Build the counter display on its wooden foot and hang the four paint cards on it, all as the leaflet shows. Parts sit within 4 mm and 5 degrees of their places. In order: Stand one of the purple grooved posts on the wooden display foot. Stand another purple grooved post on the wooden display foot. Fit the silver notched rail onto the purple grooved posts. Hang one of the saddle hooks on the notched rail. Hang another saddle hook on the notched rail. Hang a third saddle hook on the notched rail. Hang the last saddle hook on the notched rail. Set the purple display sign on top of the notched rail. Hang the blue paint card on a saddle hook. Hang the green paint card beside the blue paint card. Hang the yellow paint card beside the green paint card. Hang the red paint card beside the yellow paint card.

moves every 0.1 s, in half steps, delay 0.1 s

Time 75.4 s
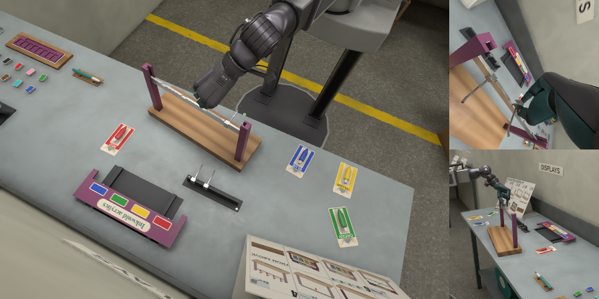C562 R495645364464586536446512417000t515540622i516562622m507532570r492529564l483531557e539599392

R500506500491500505500
R501508502490502506500
R499508503488502507500
R498508501490502506500t503513495
R498510501
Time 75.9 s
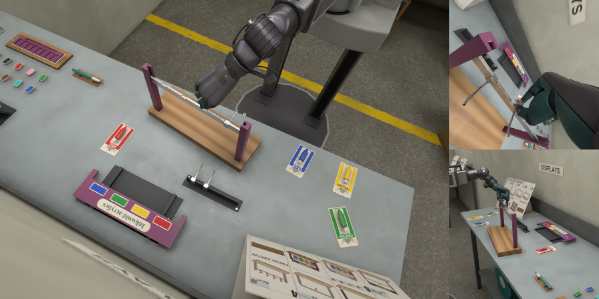C562 R495646365461587530445504417000t515540622i516562622m507532570r492529564l483531557e542602395

R500510500
R499510498
R499510498
R497510499
R498510501
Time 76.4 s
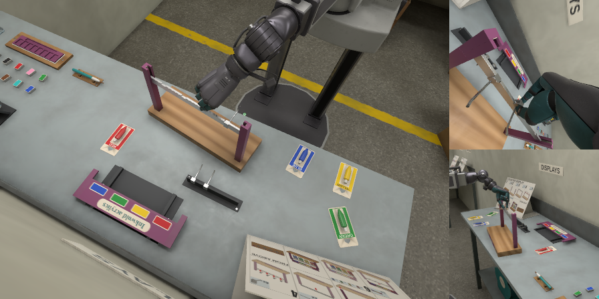C562 R495649365460587528444501417000t516540622i516562622m507532570r492529564l483531557e543605396

R500510500
R499510498
R499512498
R498512501
R498510501
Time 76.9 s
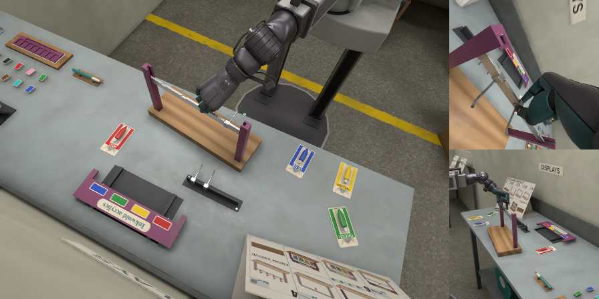C562 R495652365460587528444501417000t516540622i516562622m507532570r492529564l483531557e543607396

R497506499
R499504498
hold
Rt501512495
hold
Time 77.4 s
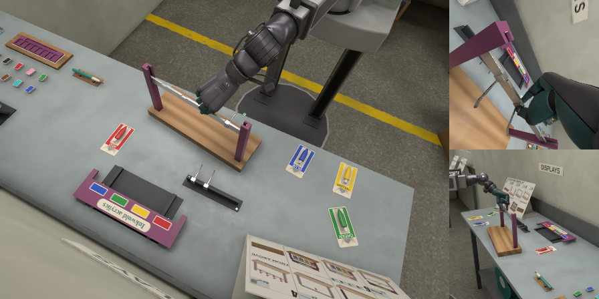C562 R495653365460587528444501417000t516540622i516562622m507532570r492529564l483531557e543608396

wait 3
Rt501506498i501495499r500500499
Rt501500500i501500500r500500501
Rt500499500i500501500r499500500
Rr500500499
Rt500499500i499500500r500500499
Rt500499500i499501500
